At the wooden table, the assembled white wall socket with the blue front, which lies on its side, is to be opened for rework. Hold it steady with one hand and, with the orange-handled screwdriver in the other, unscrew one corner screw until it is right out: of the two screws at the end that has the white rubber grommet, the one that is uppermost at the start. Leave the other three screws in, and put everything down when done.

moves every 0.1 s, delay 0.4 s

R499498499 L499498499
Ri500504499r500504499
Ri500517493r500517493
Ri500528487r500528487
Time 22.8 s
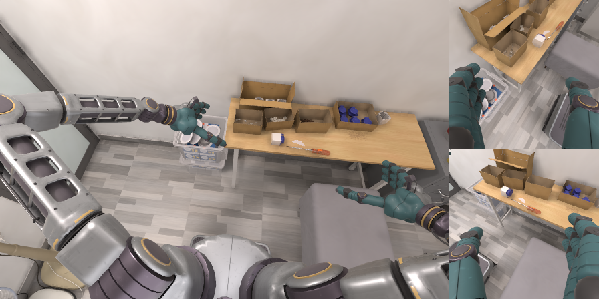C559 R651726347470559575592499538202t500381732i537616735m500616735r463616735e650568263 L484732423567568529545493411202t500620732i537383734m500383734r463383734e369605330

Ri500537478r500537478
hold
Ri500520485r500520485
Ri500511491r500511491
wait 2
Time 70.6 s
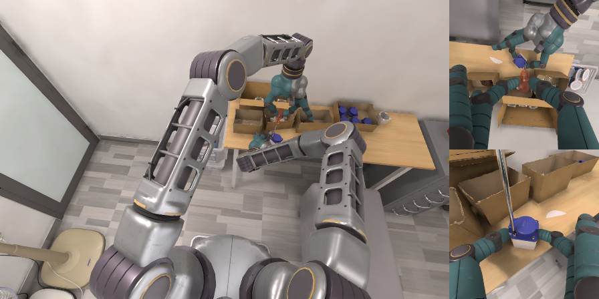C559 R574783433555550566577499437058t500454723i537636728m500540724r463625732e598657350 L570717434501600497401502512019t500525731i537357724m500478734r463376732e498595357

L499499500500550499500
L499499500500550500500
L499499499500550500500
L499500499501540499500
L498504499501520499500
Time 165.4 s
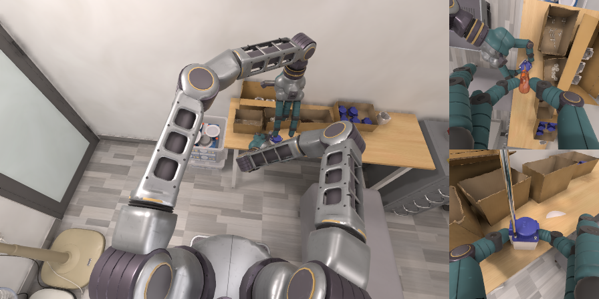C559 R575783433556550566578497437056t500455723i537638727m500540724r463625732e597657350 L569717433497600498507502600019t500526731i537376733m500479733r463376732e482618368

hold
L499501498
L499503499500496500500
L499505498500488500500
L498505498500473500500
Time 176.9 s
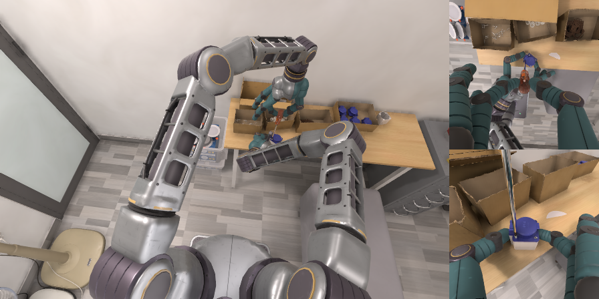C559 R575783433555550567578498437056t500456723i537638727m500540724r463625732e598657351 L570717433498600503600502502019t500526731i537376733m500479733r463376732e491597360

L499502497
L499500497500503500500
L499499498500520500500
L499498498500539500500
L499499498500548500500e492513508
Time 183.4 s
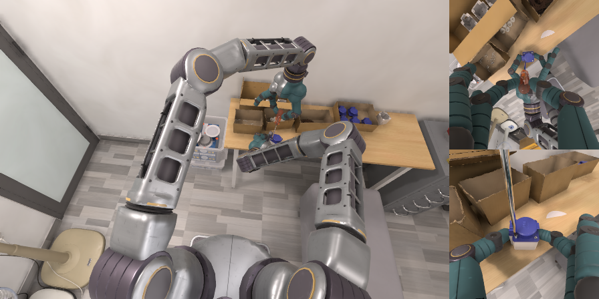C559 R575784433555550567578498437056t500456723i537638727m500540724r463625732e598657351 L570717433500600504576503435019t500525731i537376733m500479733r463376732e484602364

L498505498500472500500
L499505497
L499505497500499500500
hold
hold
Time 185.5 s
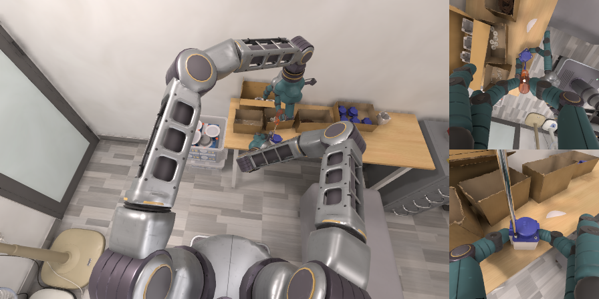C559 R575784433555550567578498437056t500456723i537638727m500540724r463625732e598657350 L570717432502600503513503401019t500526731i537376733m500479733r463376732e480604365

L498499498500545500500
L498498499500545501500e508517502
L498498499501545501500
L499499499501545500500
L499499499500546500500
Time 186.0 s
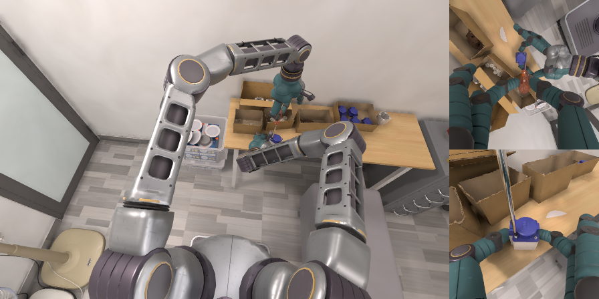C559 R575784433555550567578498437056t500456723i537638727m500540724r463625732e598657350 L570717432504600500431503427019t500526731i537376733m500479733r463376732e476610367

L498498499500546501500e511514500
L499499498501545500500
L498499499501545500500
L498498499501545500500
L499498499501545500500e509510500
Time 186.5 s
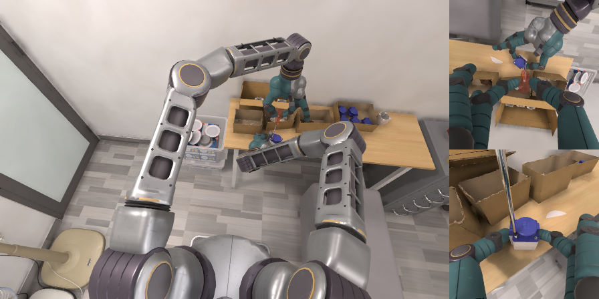C559 R575783433555550567578498437056t500456723i537638727m500540724r463625732e598657350 L569717432503600497400503507019t500526731i537376733m500479733r463376732e477615368

L499499500501546500500
L498499500501547500500
L498498499501542500500e505508500
L499499498501524500500
L499499499501507499500
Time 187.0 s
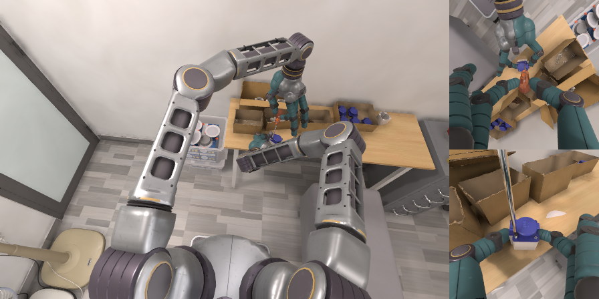C559 R575784433555550567578498437056t500456723i537638727m500540724r463625732e598657350 L569717432500600496442503581019t500526731i537376733m500479733r463376732e479619369

hold
L498499499500499500500
hold
hold
L499502499500497500500
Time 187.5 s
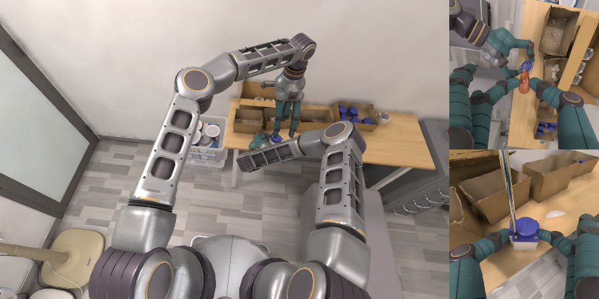C559 R575783433555550567578498437056t500456723i537638727m500540724r463625732e598657350 L569717432498600498497502600019t500526731i537376733m500479733r463376732e479620369

L499504499500491500500
L499504499500477500500
L499504498500464500500
L499504498500458500500
L499503498500457500500e502505501
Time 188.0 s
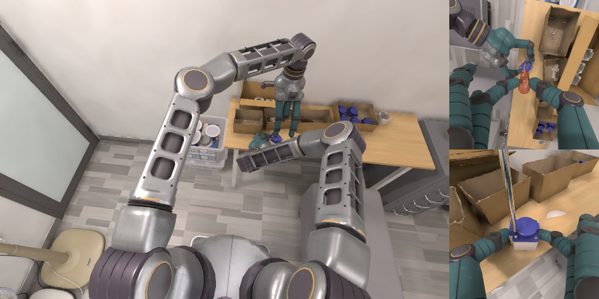C559 R575783433555550567578498437056t500456723i537638727m500540724r463625732e598657350 L569717432498600498495502600019t500526731i537376733m500479733r463376732e480620369

L499503498500457500500
L498503498499457500500
L498503498499457500500
L499503498499458500500e503504501
L499502498499458500500
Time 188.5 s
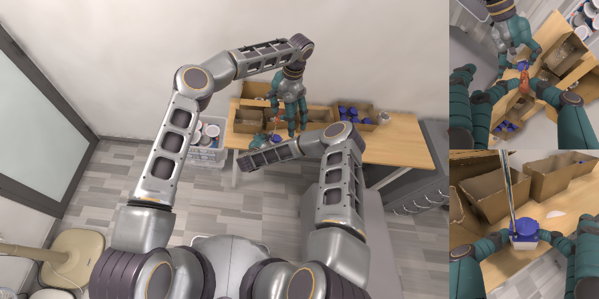C559 R575784433555550567578498437056t500456723i537638727m500540724r463625732e598657351 L569717432500600498437502578019t500525731i537376733m500479733r463376732e479619369

L499503498499457500500
L499503498500457500500e503500500
L499502497499458501500
L499503498499458500500
L499503499499457500500e503501500
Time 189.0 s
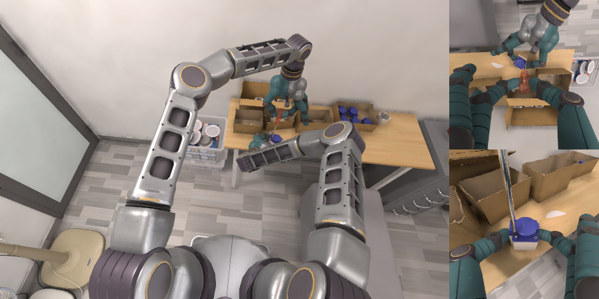C559 R575784433556550566578498437056t500456723i537638727m500540724r463625732e598657351 L569717432502600498400502508019t500526731i537376733m500479733r463376732e477616369

L498503498499457500500
L498503498500457500500
L499503498500457500500
L499503499499457500500e506503499
L499503499499457499500
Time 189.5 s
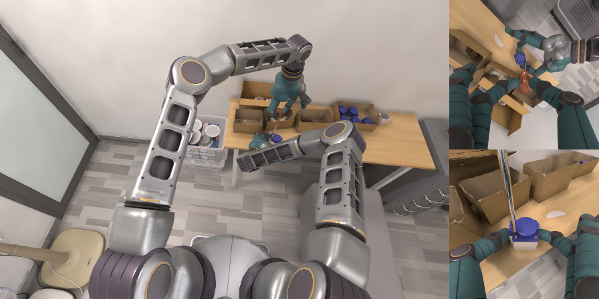C559 R575783433555550567578498437056t500456723i537638727m500540724r463625732e598657351 L570717432503600500426502433019t500525731i537376733m500479733r463376732e477611368

L498503499499457500500
L498503498500457500500
L499503498500457500500e509500498
L498503499500457500500
L498503499499457500500
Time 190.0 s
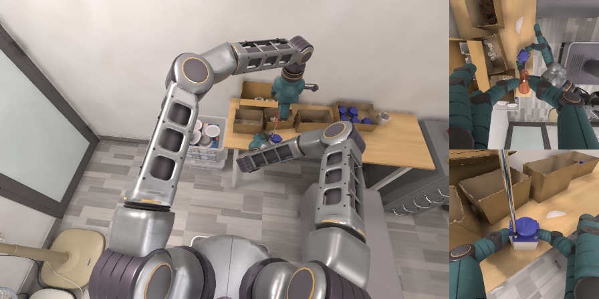C559 R575784433555550567578498437056t500456723i537638727m500540724r463625732e598657350 L570717433503600503497503400019t500525731i537376733m500479733r463376732e478607366

L498503499500457500500e510503498
L498503499500457500500
L498503498500457500500
L498503498500457500500
L498503498500457500500e511503498
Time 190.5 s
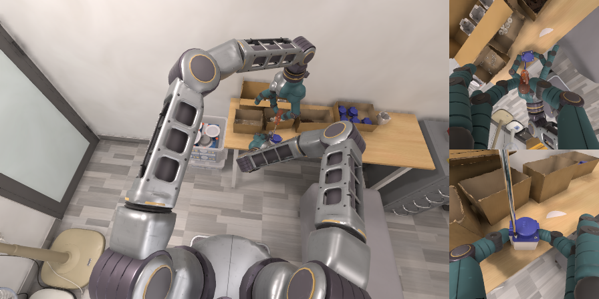C559 R575784433555550567578497437056t500456723i537638727m500540724r463625732e598657351 L570717433500600504570502429019t500525731i537376733m500479733r463376732e483603364

L498503499500460500500
L498503499500475500500
L498503498500491500500
hold
hold
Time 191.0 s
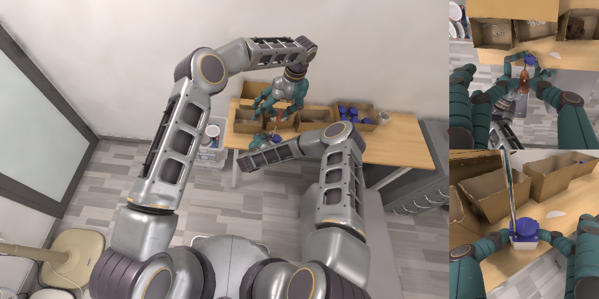C559 R575784433555550567578498437056t500456723i537638727m500540724r463625732e598657351 L570717433498600503600502502019t500525731i537376733m500479733r463376732e487600362

L498502498
L498500498500503500500
L498499498500521500500
L499498499500540500500e493512506
L499498499500549500500
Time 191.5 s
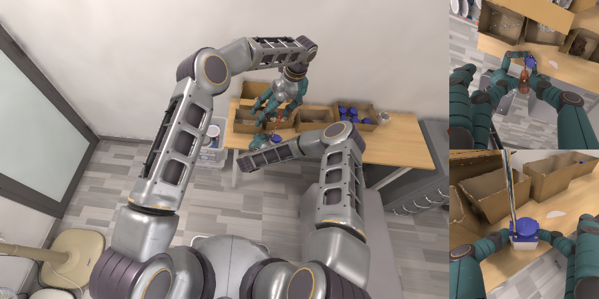C559 R575784433555550567578498437056t500456723i537638727m500540724r463625732e598657351 L570717433498600502597502524019t500525731i537376733m500479733r463376732e489599362

L498499499499549499500
L499498498499548499500
L499498498500548499500e493515508
L499498498500548499500
L498499499500547500500e493519507
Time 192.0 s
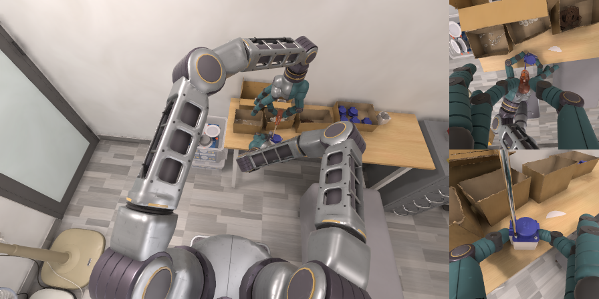C559 R575784433555550567578498437056t500456723i537638727m500540724r463625732e598657350 L570717433498600504593503464019t500526731i537376733m500479733r463376732e486601363

L498499498499546500500
L498499498499546500500e497520506
L499498498500546500500
L498499498500546500500
L499498498500546500500e503516504
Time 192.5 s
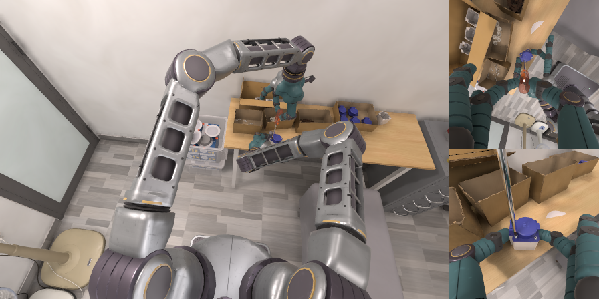C559 R575783433555550567578498437056t500456723i537638727m500540724r463625732e598657350 L570716432502600504528503404019t500526731i537376733m500479733r463376732e479604365

L498499499500545500500
L498499499500545500500
L498498499500546500500
L498499498500546501500e508515501
L498499498501546501500
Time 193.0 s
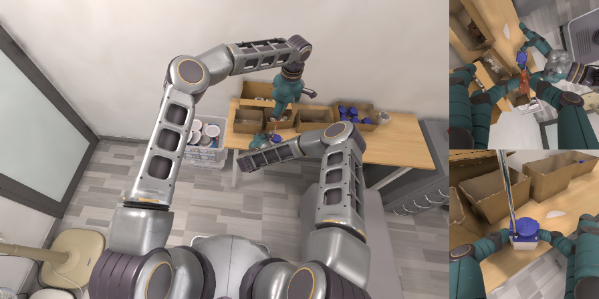C559 R575783433555550567578498437056t500456723i537638727m500540724r463625732e598657350 L570716432504600501443503418019t500526731i537376733m500479733r463376732e476610368

L499499499501546501500
L499498499501545500500e509513501
L499499499501545500500
L497499500501546500500
L498498499501546500500
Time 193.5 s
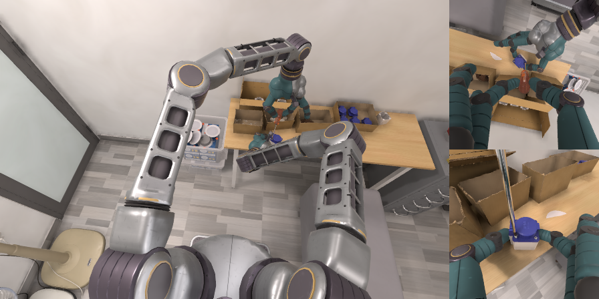C559 R575784433555550567578498437056t500456723i537638727m500540724r463625732e598657350 L569717432503600498400503493019t500526731i537376733m500479733r463376732e476615368

L498499499501546500500e508510500
L499499499501546500500
L499499499501545500500
L499498500501543500500e508508500
L499499500501528500500
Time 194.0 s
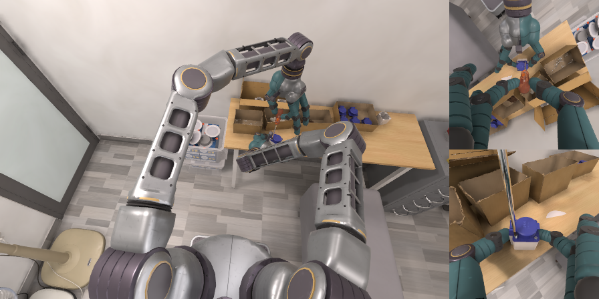C559 R575784433555550567578498437056t500456723i537638727m500540724r463625732e598657350 L569717432500600497432503573019t500526731i537376733m500479733r463376732e478619369

L499499499501510500500
hold
hold
L498502499500496500500
L498505499500491500500
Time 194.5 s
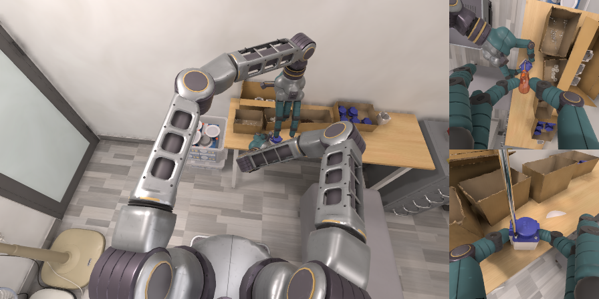C559 R575784433555550567578498437056t500456723i537638727m500540724r463625732e598657350 L569717432498600498496502600019t500526731i537376733m500479733r463376732e480621369

L499505498500480500500
L499505498500468500500
L499505498500462500500e503507501
L499503498500461500500
L499503498499462500500
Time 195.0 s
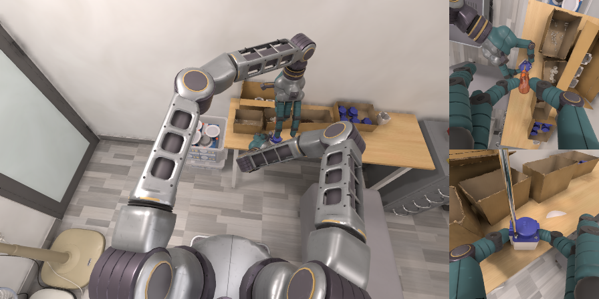C559 R575784433555550567578498437056t500456723i537638727m500540724r463625732e598658351 L569717433498600498486502599019t500526731i537376733m500479733r463376732e480621369

L498503498499463500500
L499503498500463500500
L499503498500462500500e502503501
L499503498499462500500
L499503499499463500500
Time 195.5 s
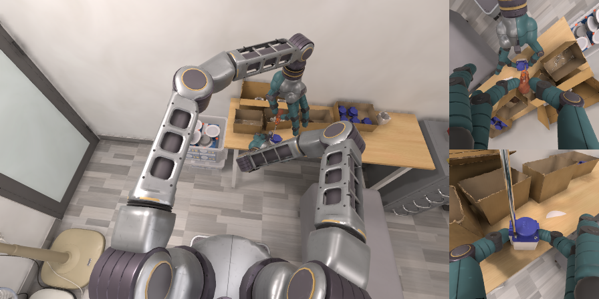C559 R575784433556550566578497437056t500455723i537638727m500540724r463625732e598657351 L569717432500600497426502567019t500525731i537376733m500479733r463376732e479620369

L499503498499463500500e502503500
L498503498500462500500
L498503498500462500500
L499503498499463500500e503503500
L499503499499463500500
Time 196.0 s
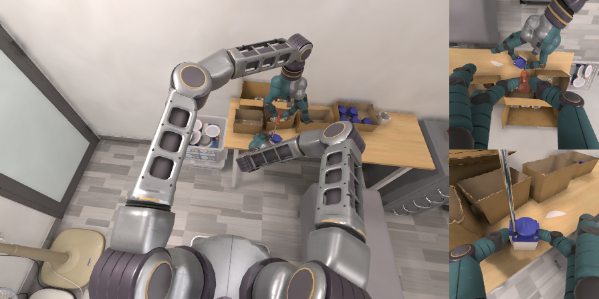C559 R575784433556550566578497437056t500455723i537638727m500540724r463625732e598657351 L570717432502600498400502502019t500525731i537376733m500479733r463376732e478616369

L499504499499463500500
L499504499499463500500
L498503498499462500500e503503500
L498504498500462500500
L498504499500463500500
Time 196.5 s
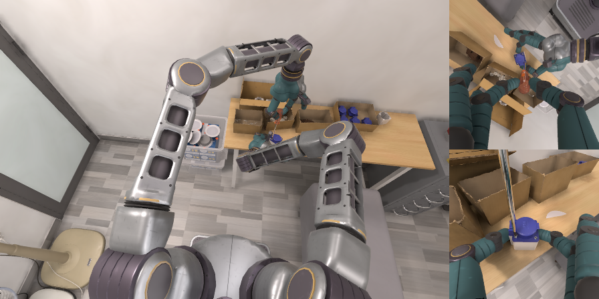C559 R575784433556550566578497437056t500455723i537638727m500540724r463625732e598657351 L570717432503600500423503436019t500525731i537376733m500479733r463376732e476613368

L498503499499463500500
L499504499499463499500e506503500
L499504499500463500500e505503499
L498504498500462500500
L498504498499462500500
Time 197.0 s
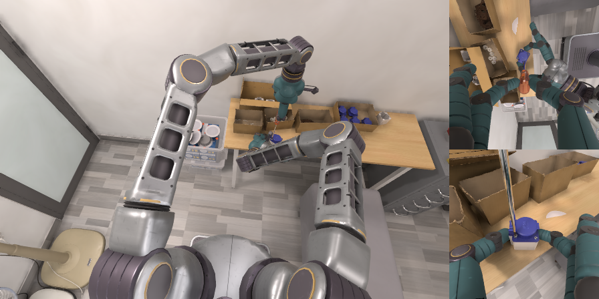C559 R575784433556550566578497437056t500455723i537638727m500540724r463625732e598657351 L570717433502600502484503401018t500525731i537376733m500479733r463376732e478609367

L498504499499463500500
L499504499500463500500e509504499
L498504499500463500500
L498504498500462500500
L498504498500462500500
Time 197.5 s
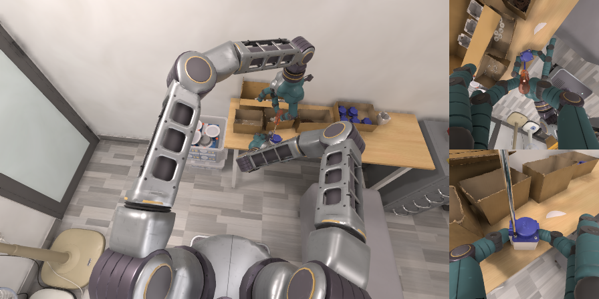C559 R575784433556550566578497437056t500455723i537638727m500540724r463625732e598658351 L570717433501600503553502415018t500525731i537376733m500479733r463376732e480606366

L499504498500463500500e510505499
L498504499500463500500
L498504498500463500500
L498504498500465500500
L498504498500478500500
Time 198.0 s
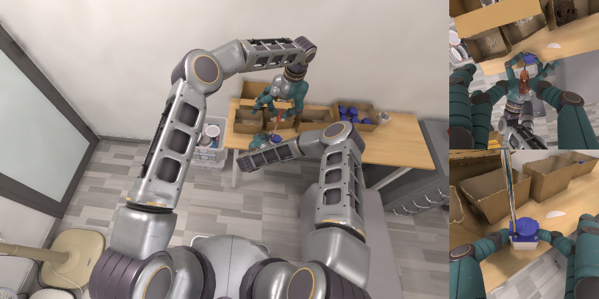C559 R575784433556550566578497437056t500455723i537638727m500540724r463625732e597657351 L570717433499600503595502470019t500525731i537376733m500479733r463376732e484603364

hold
hold
hold
L498501498
L498498498
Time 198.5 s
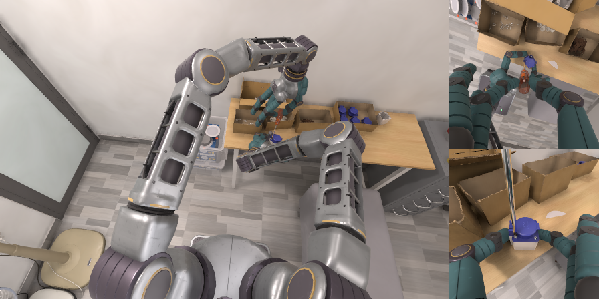C559 R575784433556550566578497437056t500455723i537638727m500540724r463625732e597657351 L570717433498600502597502525018t500525731i537376733m500479733r463376732e487601363

L499496498
L499494498
L499492498
L499491499
hold
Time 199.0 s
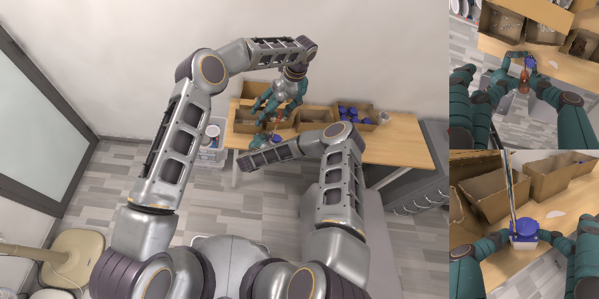C559 R575784433555550567578498437056t500455723i537638727m500540724r463625732e597657350 L569716433498600502597502524019t500526731i537376733m500479733r463376732e487601362

hold
L498498498
hold
hold
R499499499t500511497i500503498m500483495 L497485500500501500500e500504501
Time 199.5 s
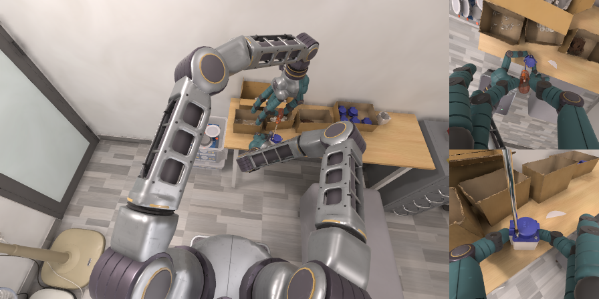C559 R575783433555550567578498437056t500456723i537638727m500540724r463625732e598657350 L570714433498600502597502524019t500526731i537376733m500479733r463376732e487599362

R499500499t500504499i500501499m500494499 L492473502500504500500e495498501
Rt500499501i500501500m500500501 L477472508499513499500
Rt500499503m500501503 L462480513498521499500
Rt500498505i500503498m500501505 L455487517498522498500
R498498499t500500506m500501507 L459490515498521498500
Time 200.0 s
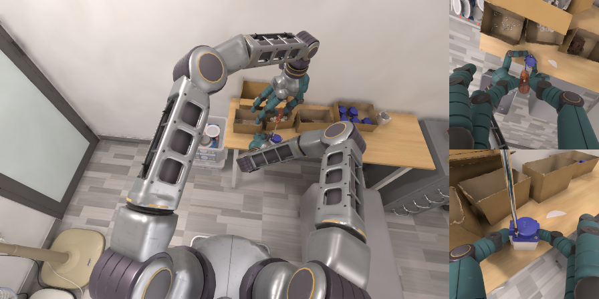C559 R574783433555550567578498437056t500456723i537638727m500540724r463625732e598657350 L569711433498600503597502523019t500526731i537376733m500479733r463376732e486599362

R493491492t500498506i500509494m500504507r500509496 L468492511498517499500e479509506
R487482484t500495505i500515490m500506505r500521489 L477493508499512500500
R485474477499502503500i500523484m500506502r500522488 L487496503499506501500
R487470475497504508500t500496501i500516488r500521486 L495497500500502501500
R501472482494508518500m500503500r500519487e542473483
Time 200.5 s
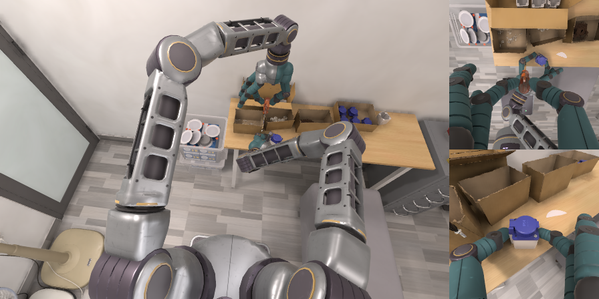C559 R574784432555550567578498437062t500453729i537635729m500543731r463625732e598658350 L551703440500600501599500486019t500526731i537376733m500479733r463376732e471594363

R517477490492511526500i500506495r500515489
R527480496491513530500i500508494r500511492
R528482497491512532500
R529482498491512533500i500507494r500503497
R529482498491511532500i500506494e557482445 L498497498
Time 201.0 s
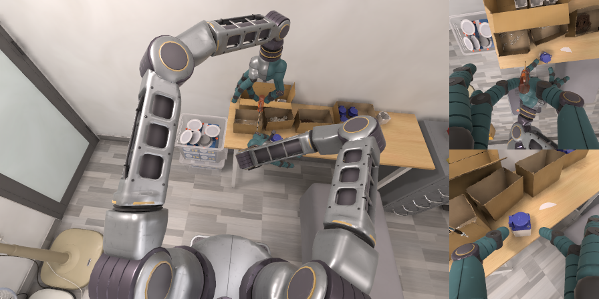C559 R571771422549564559572509431074t500447732i537652717m500550734r463657713e608647348 L546702442500600500597500477019t500526731i537376733m500479733r463376732e467594364

R528481498492508531500i500505496r500503497e549489446
R528480497494505529500e544495445 L498498499
R522478497500494519500r500505495 L499499498500500499500
R514479495507479504500 L498499495500500497500
R505479493512471493500 L497497492501500495500
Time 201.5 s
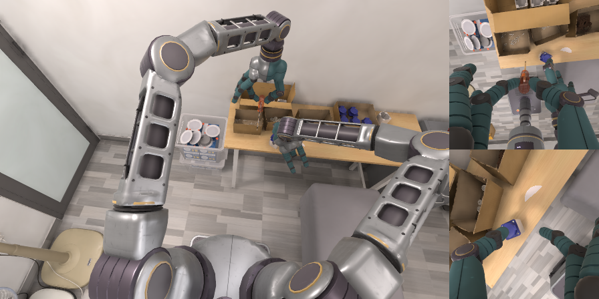C559 R583764420515592537542528414075t500447732i537662709m500550734r463661710e640632323 L545702442500600501597500477019t500526731i537376733m500479733r463376732e467594364

R500480492513469489500r500505495e510486480 L496498489502500494500
R500482493512470488500e509488481 L498498486502500492500
R502484494512471488500 L500499484503500490500
R501485493512472488500 L499500482503501489500
R501484493512472489500 L498499479503501487500
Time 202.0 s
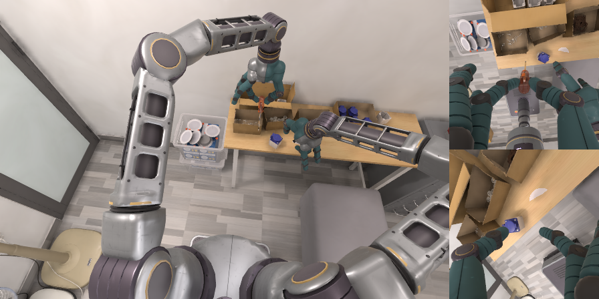C559 R591753417491590542561538431075t500447732i537664707m500550734r463660710e656624301 L545702440504600502597496477019t500526731i537376733m500479733r463376732e462592364

R501483494512471489500 L497499476503501485500e452496493
R502484493512471488500 L497500474503501484500e449500492
R501483494512471489500 L498502471504501482500e448502490
R502484494512472489500 L498502469504501481500
R502483495512472488500 L498502468504501480500
